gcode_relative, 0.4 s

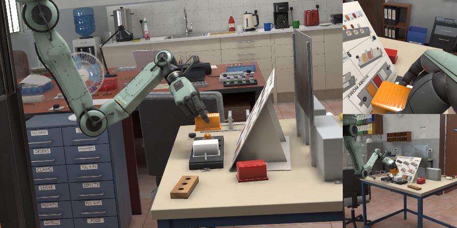R 608 19 144, 52 -1 -86, -2 -100 0, 32, tips 20 21 149, 19 90 150, 8 54 76, -14 51 68. Base. Camera 656 -1916 557, -8 98 -20, 99 7 -9

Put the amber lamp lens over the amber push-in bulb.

G91 G1 X-7.5 Y71.9 Z-19.8 A0.0 B0.1 C-0.3 S16.6
